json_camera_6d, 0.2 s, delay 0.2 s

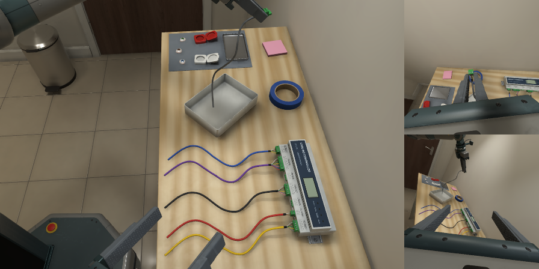R -32 153 509, 59 -53 61, 77 14 -63, 128. L 143 -303 786, 69 24 68, 27 78 -56, 14. Camera 811, -1 -58 -82
{"right": {"position": [-0.032, 0.153, 0.509], "rotation": [-0.248, -0.839, -0.483, 0.766, 0.135, -0.629], "gripper": 0.128}, "left": {"position": [0.143, -0.303, 0.786], "rotation": [0.671, -0.571, -0.473, 0.274, 0.784, -0.557], "gripper": 0.014}}

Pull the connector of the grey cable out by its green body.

{"right": {"position": [-0.032, 0.153, 0.509], "rotation": [-0.249, -0.839, -0.484, 0.765, 0.135, -0.629], "gripper": 0.128}, "left": {"position": [0.134, -0.255, 0.848], "rotation": [0.671, -0.571, -0.473, 0.274, 0.784, -0.557], "gripper": 0.000}}
